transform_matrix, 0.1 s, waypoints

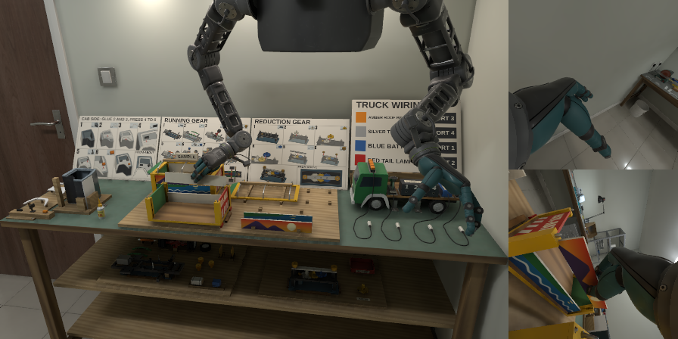R 104 -408 133, 42 -63 -65, 90 26 34, 0, tips 15 38 125, 23 51 126, 6 54 125, -10 43 56. L 323 398 281, 74 -8 -67, -1 -99 12, 96, tips 15 12 123, 21 -106 124, 4 -106 125, -13 -107 122. Base. Camera 1062 425 642, -80 -49 -36, -51 86 -3
right matrix: 0.042 0.905 0.424 0.104 0.735 0.260 -0.626 -0.408 -0.676 0.338 -0.654 0.133; gripper: 0.000; thumb: 0.015 0.038 0.125; index: 0.023 0.051 0.126; middle: 0.006 0.054 0.125; ring: -0.010 0.043 0.056
left matrix: 0.677 -0.005 0.736 0.323 0.084 -0.993 -0.085 0.398 0.731 0.119 -0.672 0.281; gripper: 0.096; thumb: 0.015 0.012 0.123; index: 0.021 -0.106 0.124; middle: 0.004 -0.106 0.125; ring: -0.013 -0.107 0.122
base: 0.000 0.000 0.000

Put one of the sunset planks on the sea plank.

right matrix: 0.037 0.908 0.417 0.104 0.745 0.253 -0.618 -0.406 -0.666 0.333 -0.667 0.131; gripper: 0.001; thumb: 0.019 0.053 0.120; index: 0.022 0.047 0.124; middle: 0.006 0.051 0.123
base: 0.000 0.000 0.001
